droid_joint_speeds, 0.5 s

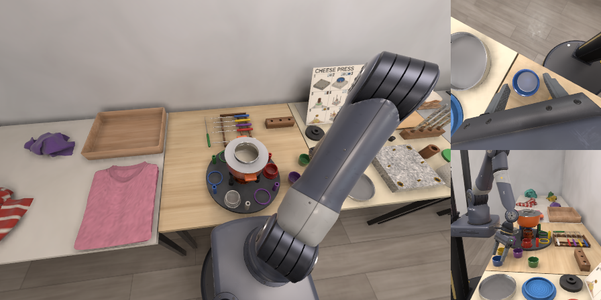R joints 41 47 111 -49 34 -42, 251 -293 49, -30 -30 -91, -71 71 0, 73. Torso joints 549. Base. Head -7 54. Camera 13 144 765, 58 -7 -81, -12 -99 0

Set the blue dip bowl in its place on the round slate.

[0.02, 0.12, -0.02, -0.14, -0.07, 0.14, 0.34, 0.000, 0.000, 0.000, 0.000, 0.00, 0.00]
